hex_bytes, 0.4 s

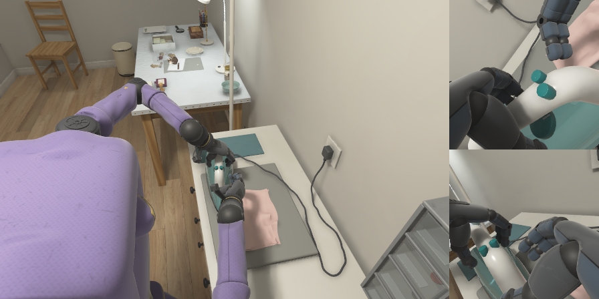R -7 700 623, -52 50 69, 80 0 60, 54, tips 17 6 106, 26 75 106, 7 75 106. L -28 705 726, -10 98 18, -97 -6 -22, 51, tips 17 -6 106, 26 -73 107, 7 -73 107. Camera 1652, -1 66 75, 100 1 0

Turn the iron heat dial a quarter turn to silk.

7FF81796E8008008005858008008008008008008008008008007E9829865A325D56357FF7EE805800800800800800800
